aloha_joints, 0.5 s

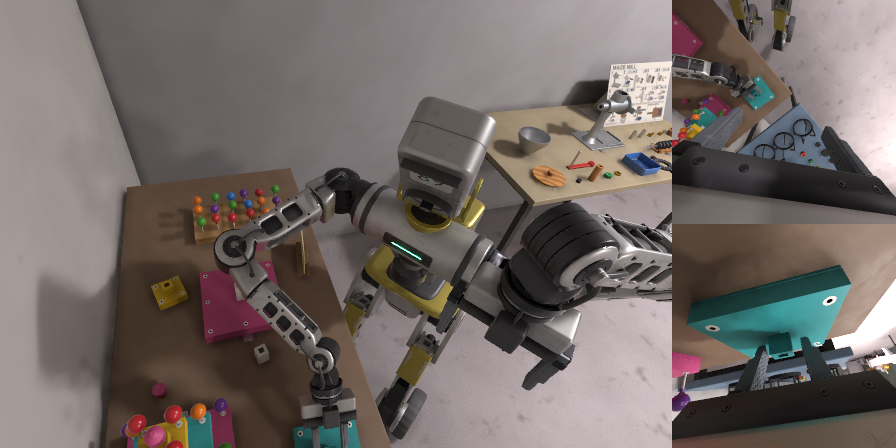R joints 84 17 -111 105 37 -43 66, 450 81 46, 45 51 -74, -75 67 0, 46. L joints 166 30 -130 79 147 -112 37, 345 210 505, 0 0 -100, 0 100 0, 110. Torso joints 365. Base. Camera 676 163 962, -60 -37 -71, -60 80 9
[2.889, 0.523, -2.268, 1.377, 2.573, -1.946, 0.642, 1.00, 1.472, 0.305, -1.934, 1.826, 0.651, -0.755, 1.154, 0.42, 0.365, 0.000, 0.000, 0.000]

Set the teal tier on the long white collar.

[2.889, 0.522, -2.268, 1.377, 2.573, -1.946, 0.642, 1.00, 1.471, 0.306, -1.935, 1.825, 0.649, -0.753, 1.154, 0.00, 0.365, 0.000, 0.000, 0.000]
